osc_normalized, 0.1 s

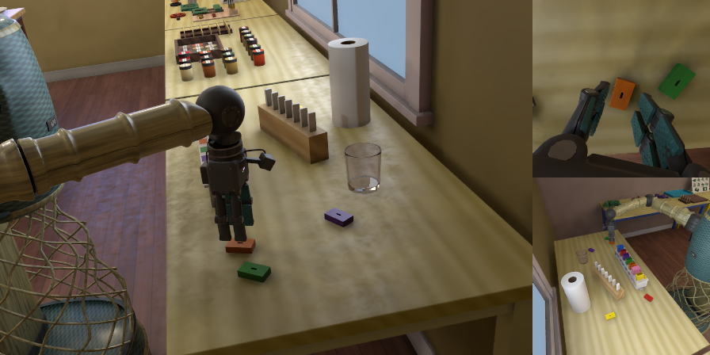R 699 -478 56, -1 0 -100, -23 -97 0, 44. Camera 802 -1383 604, -3 89 -45, 99 -2 -11

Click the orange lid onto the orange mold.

[0.010, -0.001, -0.055, 0.000, 0.000, 0.000, 0.21]
